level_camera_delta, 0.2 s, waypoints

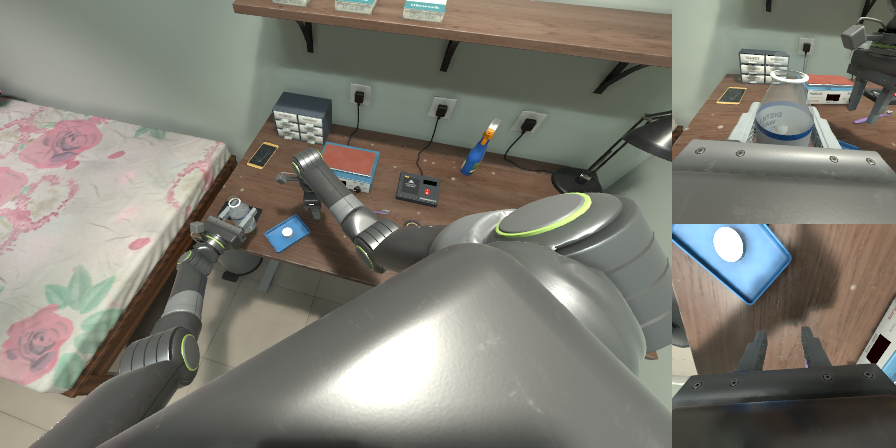R -59 698 494, 6 100 2, 4 -2 100, 42. L -276 646 458, 42 5 90, 91 0 -42, 56. Camera 776, 0 85 53, 100 0 0

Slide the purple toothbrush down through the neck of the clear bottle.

R547500523501498497497 L500500500500500500497
